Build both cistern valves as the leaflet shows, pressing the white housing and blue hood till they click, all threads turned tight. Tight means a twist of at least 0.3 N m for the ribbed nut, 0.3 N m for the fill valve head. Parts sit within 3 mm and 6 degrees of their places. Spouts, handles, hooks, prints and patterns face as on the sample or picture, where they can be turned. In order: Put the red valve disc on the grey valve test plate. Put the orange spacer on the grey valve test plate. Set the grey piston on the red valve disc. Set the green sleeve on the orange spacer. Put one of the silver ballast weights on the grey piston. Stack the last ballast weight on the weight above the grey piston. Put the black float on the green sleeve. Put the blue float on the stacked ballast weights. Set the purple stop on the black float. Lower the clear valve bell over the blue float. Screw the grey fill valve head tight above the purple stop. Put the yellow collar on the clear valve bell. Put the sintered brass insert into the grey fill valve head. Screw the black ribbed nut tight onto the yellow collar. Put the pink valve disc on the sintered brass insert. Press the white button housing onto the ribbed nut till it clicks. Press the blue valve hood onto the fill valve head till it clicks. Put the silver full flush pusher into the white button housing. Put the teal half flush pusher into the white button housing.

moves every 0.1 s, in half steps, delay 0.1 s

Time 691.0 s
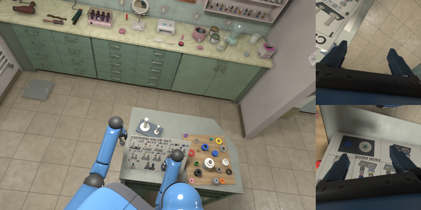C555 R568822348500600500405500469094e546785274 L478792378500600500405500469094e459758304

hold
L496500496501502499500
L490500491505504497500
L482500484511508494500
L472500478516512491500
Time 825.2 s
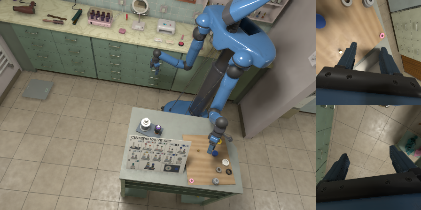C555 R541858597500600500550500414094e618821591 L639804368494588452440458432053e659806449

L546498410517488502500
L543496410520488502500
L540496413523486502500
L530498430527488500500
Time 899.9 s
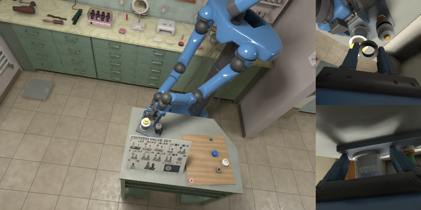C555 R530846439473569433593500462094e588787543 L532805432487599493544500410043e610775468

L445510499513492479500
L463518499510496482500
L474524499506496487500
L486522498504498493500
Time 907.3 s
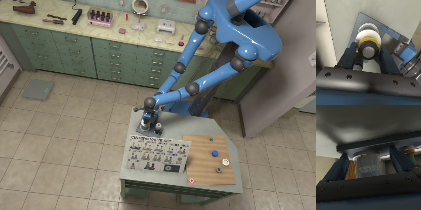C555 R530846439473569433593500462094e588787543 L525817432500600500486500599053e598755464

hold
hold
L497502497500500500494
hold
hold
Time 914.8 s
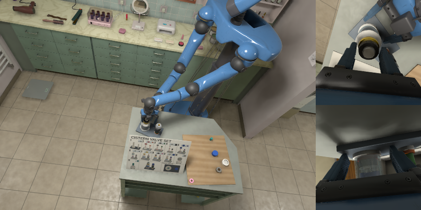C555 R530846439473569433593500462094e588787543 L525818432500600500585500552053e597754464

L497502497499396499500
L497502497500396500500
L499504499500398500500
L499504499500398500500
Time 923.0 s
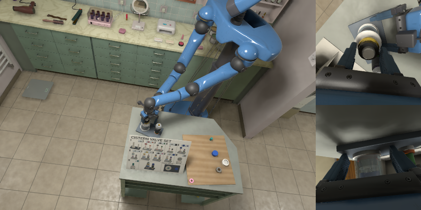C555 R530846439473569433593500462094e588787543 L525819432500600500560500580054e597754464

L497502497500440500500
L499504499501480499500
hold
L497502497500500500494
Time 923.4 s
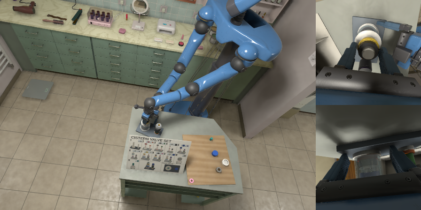C555 R530846439473569433593500462094e588787543 L525819432500600500545499589054e597754464

hold
hold
hold
L497502497500500500494
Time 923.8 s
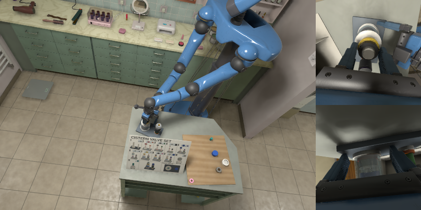C555 R530846439473569433593500462094e588787543 L525819432500600500545500589048e597754464

L497502497500500500494
L497502497500500500494
hold
L497502497500508500494
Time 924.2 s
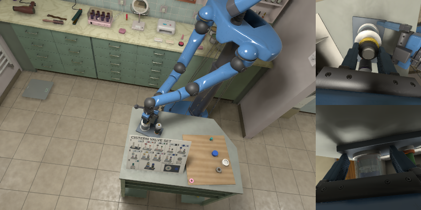C555 R530846439473569433593500462094e588787543 L525819432500600500546500589044e597754464

L497502497500544500500
L497502497500584500500
L497502497500602500500
L497502497500606500500
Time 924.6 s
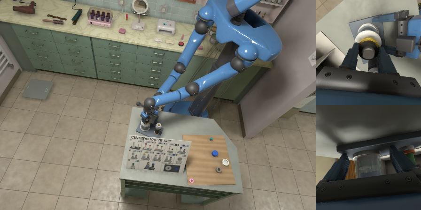C555 R530846439473569433593500462094e588787543 L525819432500600500584500554044e597754464

L497502497500606500500
L497502497500606500500
L497502497500604500500
L497502497501604501500
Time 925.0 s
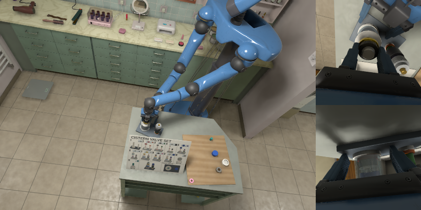C555 R530846439473569433593500462094e588787543 L525819432500600500595500468044e597754464

L497502497503606500500
L497502497501606499500
L497502497500606500500
L497502497501604501500
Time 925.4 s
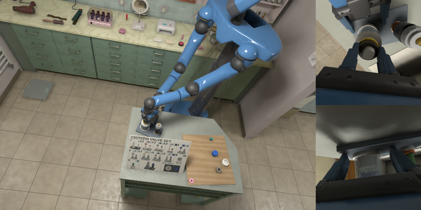C555 R530846439473569433593500462094e588787543 L525819432501600500542500409044e597754464

L497502497501606501500
L497502497501606501500
L497502497501606501500
L497502497503604500500
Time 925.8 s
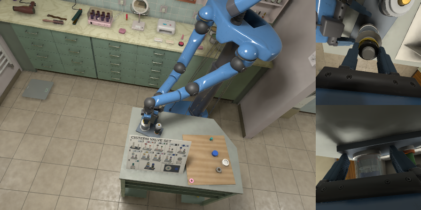C555 R530846439473569433593500462094e588787543 L525819432500600500473500404044e597755465

L497502497501604499500
L497502497501602499500
L497502497501584499500
L497502497501566499500
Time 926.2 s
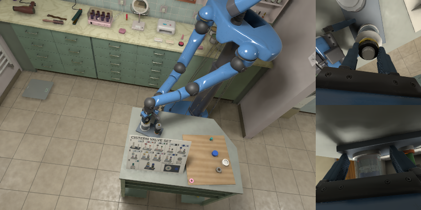C555 R530846439473569433593500462094e588787543 L525819432500600500416500446044e597754464

L497502497501556499500
L497502497501554499500
L497502497501554499500
L497502497501552499500
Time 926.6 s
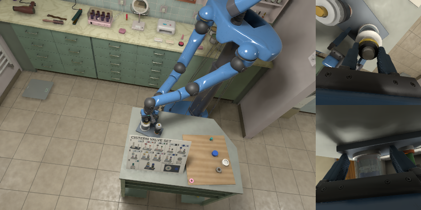C555 R530846439473569433593500462094e588787543 L525819432500600500401500485044e597754464

L497502497500534500500
hold
hold
L497502497500516500500
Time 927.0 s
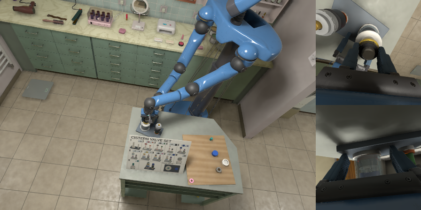C555 R530846439473569433593500462094e587787543 L525819432500600500400500499043e597754464

L497504497500530500500
L497504497501534499500
L497504497501534499504
L497504497500526500500
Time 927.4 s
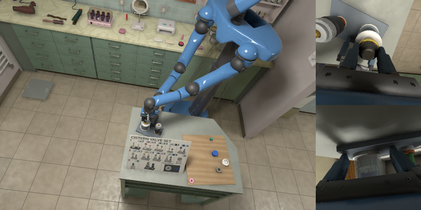C555 R530846439473569433593500462094e588787543 L525819432500600500402500520043e597753464

hold
hold
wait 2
L497504500501506499511
hold
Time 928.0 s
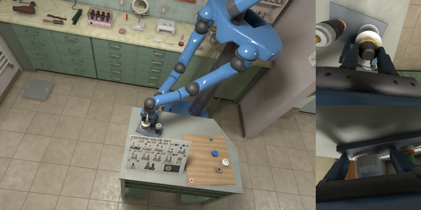C555 R530846439473569433593500462094e588787543 L525819432500600500403500524043e597753464

hold
L499504499500504500500
hold
L497502497
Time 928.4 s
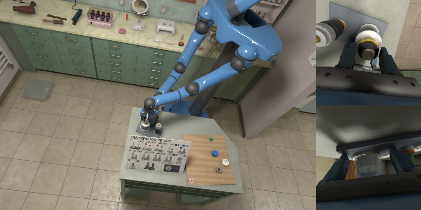C555 R530846439473569433593500462094e588787543 L525819432500600500403500525054e597754464

hold
hold
hold
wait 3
L500504497
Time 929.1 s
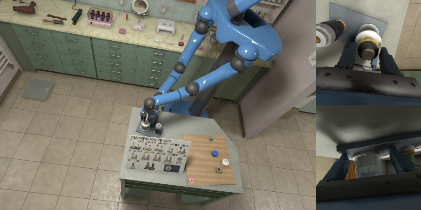C555 R530846439473569433593500462094e588787543 L525819432500600500403500526054e597754464

hold
hold
hold
R500516506 L497488497
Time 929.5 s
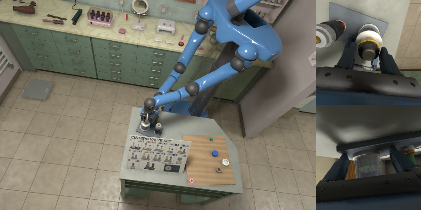C555 R530846439473569433593500462094e588787543 L525819432500600500403500526054e597754464

R500510506 L497472497
R500502503 L505450494497500503500
R502494504 L518434492493498507494
R502484510 L546448485488496508500
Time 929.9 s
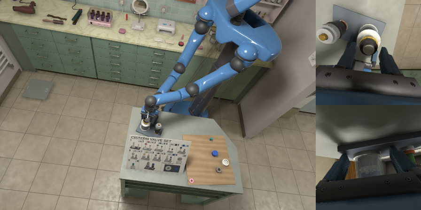C555 R530845440473571434593500462094e588788544 L526809431497600497403498525054e600761465

R502476515503502497500 L575468476482496505500
R504478538505504494500 L593488471480494504500
R505484569508506491500 L602504467480492501500
R505494593509508490500 L606516466479492500500
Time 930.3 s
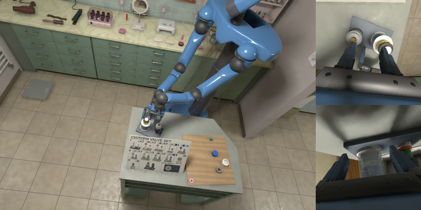C555 R531841451475575439591497459094e591792551 L548806424494598481402498521054e614779468

R505500603509510487500 L604518464477492498500
R506504607510510485500 L604518464477492498500
R506504607512510487500 L607518464479492500494
R506504607512510487500 L607520464479492500500
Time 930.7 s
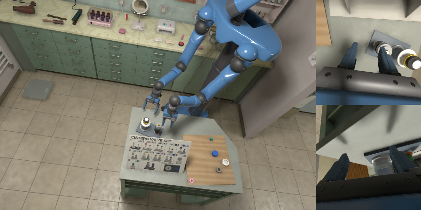C555 R532841472478581446588492453094e596800565 L568809417494594467401500516042e631793473

R508504609512510487500 L604518464480492498500
R506504610513512488500 L604518464481492497500
R506504610513512488500 L604518461481492497500
R506504610513512488500 L603518460482494500500
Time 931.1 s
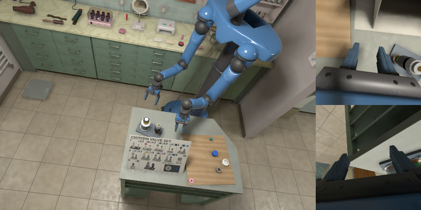C555 R533842495482587455582489445094e602804576 L591813409498588453401503510042e647801479

R508504609512512489500 L600516457482494500497
R508504609512512489500 L598518453482494500500
R508504609513512488500 L593518449480496501500
R508504609515512489500 L586520440480496504500
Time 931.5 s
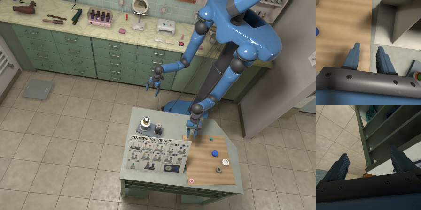C555 R535842519486592465576487436094e608806584 L613817398499581441400503506039e661805486

R505504609514512491500 L578522430480498504500
R506504610514512491500 L566524420482500502500
R509502610515512489500 L550524408483500504500
R508502609515514489500 L525524399486502504500
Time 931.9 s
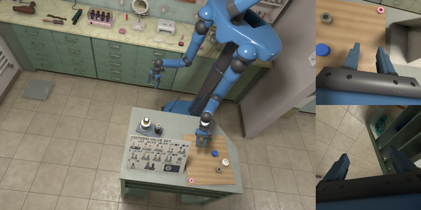C555 R537843543490596475569488428094e614806589 L628822381497572431400501505039e666806487

R508502609515514492500 L498524397490506502500
R508504609515512492500 L476522395493508502500
R506504610515512492500 L462520399496508502500
R506502610515514492500 L453518402497508500500
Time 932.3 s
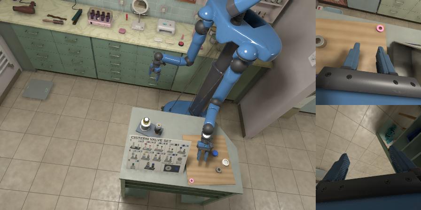C555 R539843570495599487560493420094e618807591 L623828356492568427401500511039e661802472

R509502610515514492500 L453518402499508499500
R509502604515512492500 L455518406499508501500
R508500596514510494500 L457520413499506501500
R504500576512508495500 L463522430499506501500
